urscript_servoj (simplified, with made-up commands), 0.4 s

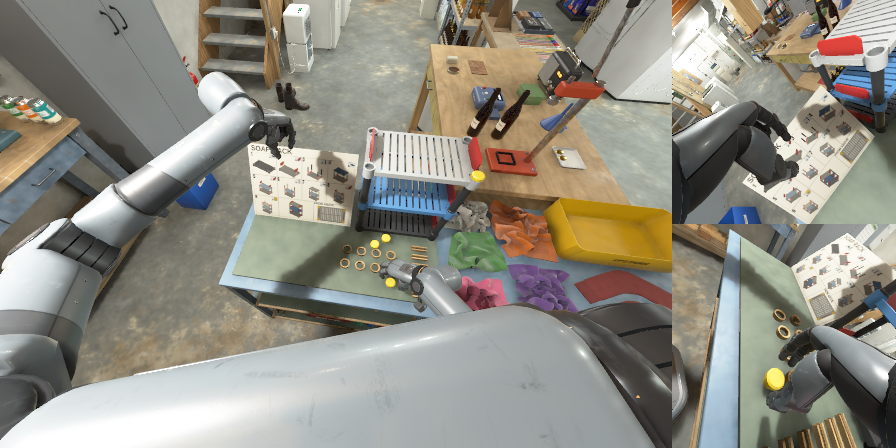R joints -29 28 -18 105 39 -37 -35, 327 -249 62, -1 0 -100, 80 60 0, 52, tips 17 12 124, 27 80 125, 6 81 124, -13 40 67. L joints 51 39 -48 96 51 -65 20, 651 49 413, 2 1 -100, -80 60 -1, 19, tips 17 -22 124, 26 -71 125, 6 -44 75, -13 -40 66. Torso joints 917. Base. Head -10 59. Camera 117 -11 857, 51 -9 -86, -17 -99 0
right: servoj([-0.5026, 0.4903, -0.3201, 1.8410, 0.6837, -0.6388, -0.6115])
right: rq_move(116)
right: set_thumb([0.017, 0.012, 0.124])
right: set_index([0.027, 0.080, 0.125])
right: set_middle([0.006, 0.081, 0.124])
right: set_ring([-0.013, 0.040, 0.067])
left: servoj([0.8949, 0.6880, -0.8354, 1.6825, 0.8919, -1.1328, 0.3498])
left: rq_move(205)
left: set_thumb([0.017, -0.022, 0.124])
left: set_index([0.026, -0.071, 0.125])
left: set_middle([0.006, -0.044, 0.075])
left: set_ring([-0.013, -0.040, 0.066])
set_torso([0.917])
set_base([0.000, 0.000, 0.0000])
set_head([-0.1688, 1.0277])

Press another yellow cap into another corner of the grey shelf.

right: servoj([-0.4775, 0.4846, -0.3410, 1.7698, 0.7158, -0.5835, -0.6490])
right: rq_move(153)
right: set_thumb([0.017, 0.018, 0.124])
right: set_index([0.026, 0.072, 0.125])
right: set_middle([0.006, 0.073, 0.124])
right: set_ring([-0.013, 0.040, 0.066])
left: rq_move(203)
left: set_ring([-0.013, -0.041, 0.066])
set_base([0.000, 0.000, -0.0003])
set_head([-0.1660, 1.0262])
